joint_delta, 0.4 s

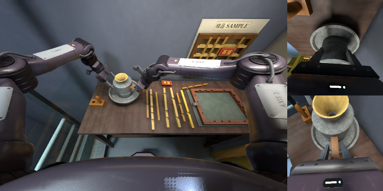R joints 95 23 -108 89 -40 4 -86, 568 56 121, 24 51 -83, 90 -43 -1, 38. L joints 97 33 -114 56 -65 42 23, 618 215 125, -4 -46 -88, 100 -10 0, 76. Torso joints 638. Base. Head 0 53. Camera 132 2 617, 60 0 -80, 0 -100 0

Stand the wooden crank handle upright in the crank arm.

R550523524544442521532540 L534529475515474502458493 B500500500
